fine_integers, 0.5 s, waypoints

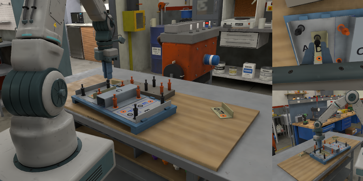R 517 117 976, 0 0 -100, -33 -94 0, 15. Camera -271 -437 1254, 83 44 -35, 45 -89 -5
51696,11716,97618,30965,-5210,-45,1463

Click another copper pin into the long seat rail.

59545,6786,99496,31005,-5212,-50,1463
